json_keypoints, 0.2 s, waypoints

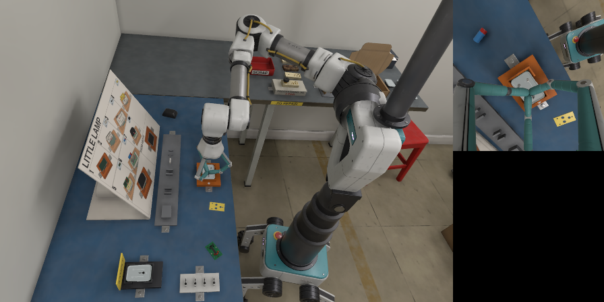R 458 -7 2, 0 0 -100, -63 77 0, 2, tips 0 -6 167, 7 4 167, -7 3 167. Base. Camera 393 627 864, 1 -67 -74, -98 -15 12
{"arm": {"points": [457.4, -7.1, 121.7, 464.8, -15.8, 1.7, 451.1, 0.9, 1.6], "thumb": [0.0, -5.8, 166.6], "index": [7.3, 3.6, 167.1], "middle": [-7.1, 2.9, 167.0]}, "base": [0.0, 0.0, 0.000]}

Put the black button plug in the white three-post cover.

{"arm": {"points": [457.7, -7.2, 121.1, 468.2, -19.7, 1.2, 448.2, 4.7, 1.1], "thumb": [0.0, -12.0, 167.6], "index": [10.4, 5.6, 167.1], "middle": [-10.6, 6.0, 167.5]}, "base": [0.0, 0.5, 0.000]}
